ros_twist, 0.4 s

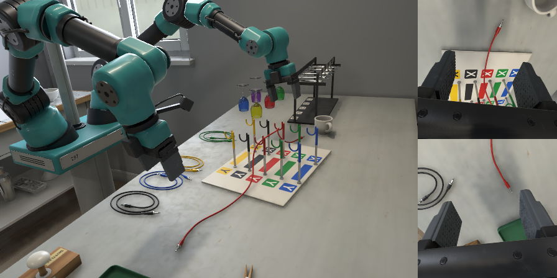R 763 -383 166, 12 23 -97, 96 -28 6, 76. L 825 226 150, 22 -2 -97, 97 -11 22, 75. Camera 1168 -843 463, -49 79 -38, 86 50 -9

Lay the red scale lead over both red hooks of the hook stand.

right_twist: {linear: {x: -0.042, y: 0.046, z: 0.116}, angular: {x: 0.08, y: 0.08, z: -0.08}}
right_gripper: {position: 0.094}
left_twist: {linear: {x: -0.060, y: -0.001, z: 0.101}, angular: {x: 0.00, y: -0.01, z: 0.00}}
left_gripper: {position: 0.094}
